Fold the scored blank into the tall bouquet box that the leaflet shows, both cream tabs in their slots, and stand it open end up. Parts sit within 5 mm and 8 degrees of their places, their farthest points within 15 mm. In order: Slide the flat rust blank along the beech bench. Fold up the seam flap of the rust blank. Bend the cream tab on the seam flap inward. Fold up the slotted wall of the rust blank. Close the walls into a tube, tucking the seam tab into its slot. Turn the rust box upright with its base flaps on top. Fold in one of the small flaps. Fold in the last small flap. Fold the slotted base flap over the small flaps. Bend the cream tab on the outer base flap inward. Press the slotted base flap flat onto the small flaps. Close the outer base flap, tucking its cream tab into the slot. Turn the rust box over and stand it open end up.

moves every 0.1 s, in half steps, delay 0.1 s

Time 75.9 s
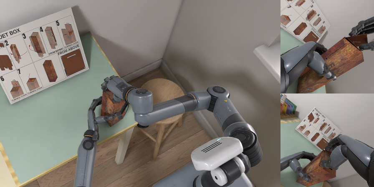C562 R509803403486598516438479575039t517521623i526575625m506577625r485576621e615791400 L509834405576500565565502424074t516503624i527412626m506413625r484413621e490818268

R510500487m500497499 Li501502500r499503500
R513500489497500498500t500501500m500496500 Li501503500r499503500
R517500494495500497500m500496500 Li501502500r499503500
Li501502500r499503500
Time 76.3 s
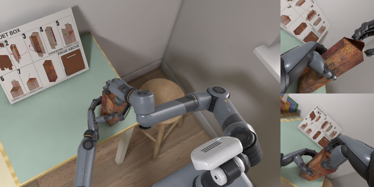C562 R512803400489599513437483576042t517517624i526575624m506576625r485576621e616791399 L508834405576500565565501424074t516503625i527412625m506413625r484413621e489818268

R503500502 Li501502500r499503500
Li501503500r499503500
Li501503500r499503500
Li501503500r499503500
R500502500m500500499 Li501502500r499503500
R501506498 Li501502500r499503500
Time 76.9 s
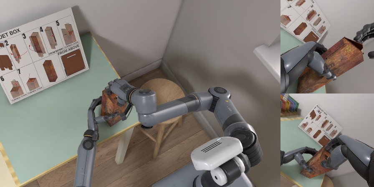C562 R514803400490599512437485576040t517518624i526575624m506573625r485576621e617791399 L508834405576500565565501424074t516503625i527412625m506413625r484413621e489818268

R501506498m500501500 Li501502500r499503500
R500506500 Li501503500r499503500
R499506502 Li501503500r499503500
R499506502m500501500 Li501503500r499503500
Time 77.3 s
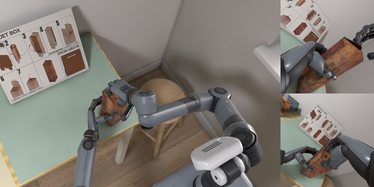C562 R514804400490599512437485576040t517518624i526575624m506574624r485576621e617792399 L508834405576500565565501424074t517503625i527412625m506413625r484413621e489818268

R500506500 Li501502500r499503500
R500506500 Li501502500r499503500
Li501503500r499503500
R499504502 Li501503500r499503500
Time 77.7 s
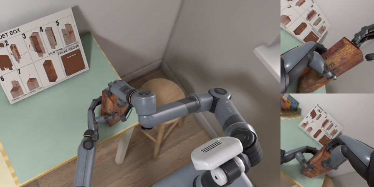C562 R514805400490599512437484576040t517518624i526575624m506574624r485576621e617792399 L508834405576500565565501424074t517502625i527411625m506413625r484413621e489818268

Rm500501501 Li501503500r499503500
R500504500 Li501503500r499503500
Rm500502501 Li501503501r499503500
R499500502m500502501
L499500502
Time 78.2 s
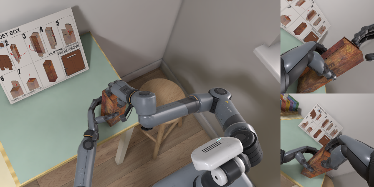C562 R514805400490599512437484576040t517518624i526575624m506574624r485576621e617792399 L508834405576500565565501424074t517502625i527411625m506413625r484413621e489818268

R499502502m500502501
hold
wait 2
R510460511498486496500
R521420524495472492500m500501501
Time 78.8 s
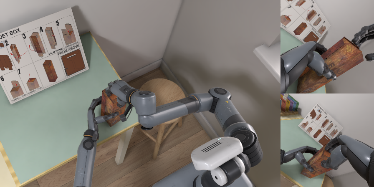C562 R514805400490599512437484576041t517518624i526575624m506575625r485576621e617792399 L508834406576500565565501424074t517502625i527412626m506413625r484413621e489818268

R539414540493468491500m500499500
R556434554493468491500 L500498500501500503500
R567454568495472492500m500499499 L503486499504500514500
R571472572497476494500 L503472499506500525500
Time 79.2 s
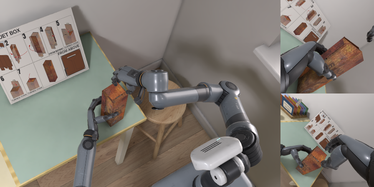C562 R522789408494600506421492560041t517518624i526575624m506576625r485576621e625784403 L508834406576501565565502424074t517502625i527412626m506413625r484413621e489818268

R573486573497478494500 L503472499507500532500
R575494574496480495500 L503478499507500535500
R576500575496484495500 L504482500507500535500
R576506575497484494500 L507484500507502535500
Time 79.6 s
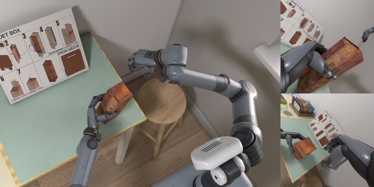C562 R538785424497600502411496546040t517518624i526575624m506575624r485576621e641781401 L509829405574515566563520425074t517502625i527412626m506413625r484413621e480811269

R575510574499484495500 L505490499507500535500
R569512568498488496500 L505494499507500535500
R542508543499494497500 L504496498507500535500
L504500498507502535500
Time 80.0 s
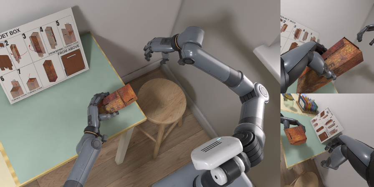C562 R554787440500600500406500535040t517518624i526575624m506575624r485576621e650778399 L510827405568530567554540426074t517502625i527412626m506413625r484413621e470802272

R500500500 L504504498507502535500
R498500496500500500500 L505506499507500535500
L505506499507500535500
L507506500507500535500
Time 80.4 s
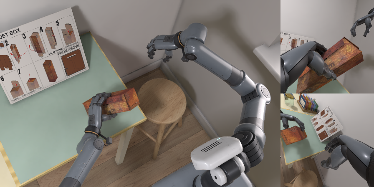C562 R556787442500600500406500534040t517518624i526575624m506575624r485576621e651778398 L510828405558544569541557429074t517502625i527412626m506413625r484413621e466796274

L507506500507500535500
L505506499507500535500
L505506499507502535500
L506506497507502535500
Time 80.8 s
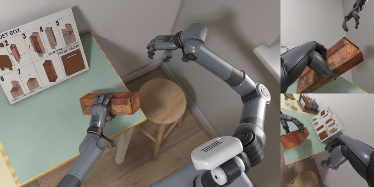C562 R556787442500600500406500534040t517518624i526575624m506575624r485576621e651778398 L511830405545554572524570433074t517502625i527412626m506413625r484413621e463792277

L506506497507500535500
L508506498507500535500
L507506500507500535500
L505506499507500535500
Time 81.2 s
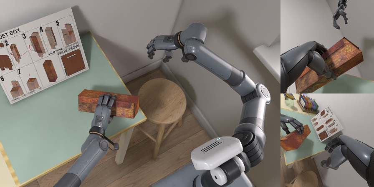C562 R556787442500600500406500534040t517518624i526575624m506575624r485576621e651778398 L512832405530559575503578437074t517502625i527412626m506413625r484413621e461790279

L506506497507500535500
L508506498507500535500
L507506500507500535500
L507504500507502535500
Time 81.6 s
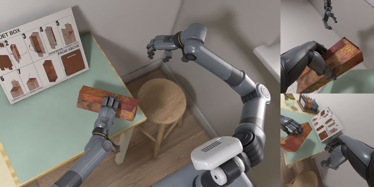C562 R556787442500600500406500534040t517518624i526575624m506575624r485576621e651778398 L513833404513561578482579442074t517502625i527412626m506413625r484413621e460787282

L508506498507502535500
L505506499507500535500
L506506497507500535500
L506504497507500535500
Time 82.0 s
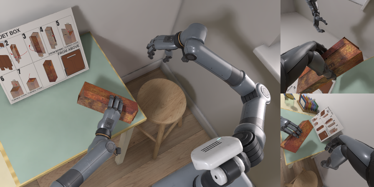C562 R556787442500600500406500534040t517518624i526575624m506575624r485576621e651778398 L514835404498558582461575446074t517502625i527412626m506413625r484413621e460786284

L507504500507500535500
L507504500507500535500
L505504499507500535500
L506506497507500535500
